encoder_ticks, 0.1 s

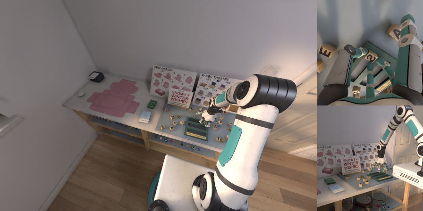R joints 3 38 110 -5 32 -159, 558 -33 38, 0 -5 -100, -94 33 -2, 31, tips 0 -24 147, 99 -32 140, 15 21 147, -12 17 145, -96 -31 142. Torso joints 688. Base. Camera 15 209 828, 59 19 -78, 30 -95 0
2077,2476,3298,1990,2414,242,31,0,-24,147,99,-32,140,15,21,147,-12,17,145,-96,-31,142,688,0,0,2048

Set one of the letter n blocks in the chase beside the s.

2077,2474,3299,1990,2415,242,36,0,-27,147,97,-32,141,16,23,147,-14,19,145,-96,-31,142,688,0,0,2048
